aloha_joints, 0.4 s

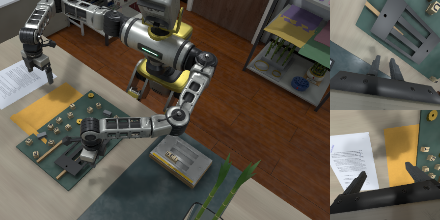R joints 98 87 -93 115 -88 94 -150, 350 -400 121, 0 0 -100, 3 100 0, 110. L joints 85 10 -84 61 -96 92 -21, 539 39 79, -1 0 -100, -95 -31 1, 27. Torso joints 301. Base. Camera 945 433 1075, -60 -23 -77, -49 86 13
[1.481, 0.168, -1.467, 1.070, -1.679, 1.609, -0.361, 0.25, 1.703, 1.512, -1.623, 2.004, -1.531, 1.639, -2.619, 1.00, 0.301, 0.000, 0.000, 0.000]

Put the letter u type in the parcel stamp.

[1.493, -0.013, -1.473, 0.776, -1.694, 1.578, -0.419, 0.25, 1.703, 1.512, -1.623, 2.003, -1.530, 1.638, -2.620, 1.00, 0.301, 0.000, 0.000, 0.000]
